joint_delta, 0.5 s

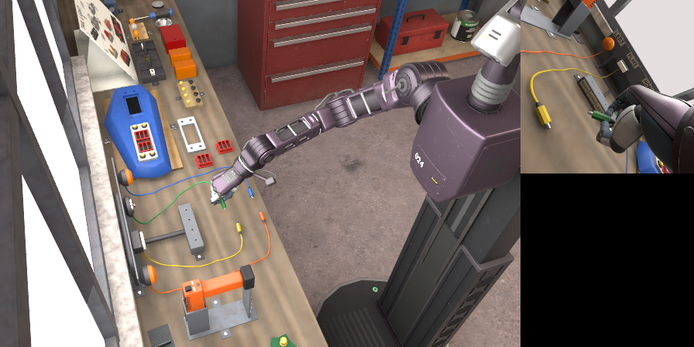R joints 7 41 -18 90 33 -37 -2, 514 -299 912, 24 -12 -96, 93 30 20, 3, tips 15 28 90, 15 48 91, 6 38 53, -8 35 47, -18 35 43. Torso joints 828. Base. Camera 728 550 2039, -24 -61 -75, -94 33 3

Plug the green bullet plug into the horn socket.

R535440463490300520439497t501507497i501494497m500500500r500500500l500500500 B500500500
